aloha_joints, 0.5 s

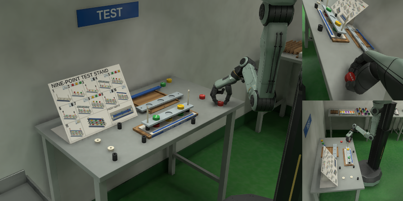R joints 69 -7 114 37 -97 -70, 315 -264 26, 0 0 -100, 99 16 0, 30, tips 20 30 149, 31 79 150, 8 79 150, -13 48 80. Torso joints 705. Base. Camera 25 1521 863, 34 -84 -43, -93 -38 0
[1.205, -0.123, 1.991, 0.638, -1.686, -1.225, 0.26, 0.020, 0.030, 0.149, 0.031, 0.079, 0.150, 0.008, 0.079, 0.150, -0.013, 0.048, 0.080, 0.705, 0.000, 0.000, 0.000]

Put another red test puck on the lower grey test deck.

[1.205, -0.123, 1.991, 0.638, -1.686, -1.225, 0.11, 0.021, 0.045, 0.145, 0.030, 0.072, 0.148, 0.007, 0.073, 0.147, -0.013, 0.048, 0.074, 0.705, 0.000, 0.000, 0.000]
